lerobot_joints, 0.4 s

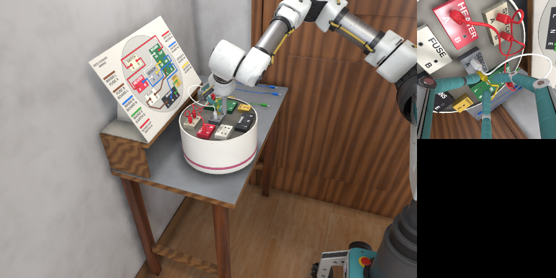R joints 131 21 -112 105 91 -101 136, 668 -141 957, 28 -51 -81, 42 -69 58, 25, tips 0 -19 200, 16 10 199, -16 9 200. Torso joints 197. Base. Camera 351 764 1553, 29 -73 -61, -94 -32 -7
{"j1.pos": 131.3, "j2.pos": 20.7, "j3.pos": -111.5, "j4.pos": 105.5, "j5.pos": 90.9, "j6.pos": -101.1, "j7.pos": 136.2, "grip.pos": 14, "thumb_x.pos": 0.0, "thumb_y.pos": -19.2, "thumb_z.pos": 199.7, "index_x.pos": 16.3, "index_y.pos": 9.5, "index_z.pos": 199.4, "middle_x.pos": -16.2, "middle_y.pos": 9.2, "middle_z.pos": 199.5, "t1.pos": 196.8, "forward.pos": 0.0, "left.pos": 0.0, "turn_left.pos": 0.0}

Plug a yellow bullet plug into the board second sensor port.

{"j1.pos": 139.0, "j2.pos": 30.5, "j3.pos": -105.8, "j4.pos": 105.9, "j5.pos": 98.8, "j6.pos": -99.9, "j7.pos": 105.8, "grip.pos": 14, "thumb_x.pos": 0.0, "thumb_y.pos": -19.0, "thumb_z.pos": 199.7, "index_x.pos": 15.9, "index_y.pos": 9.6, "index_z.pos": 199.3, "middle_x.pos": -16.0, "middle_y.pos": 9.7, "middle_z.pos": 199.3, "t1.pos": 197.1, "forward.pos": 0.0, "left.pos": 0.1, "turn_left.pos": 0.0}
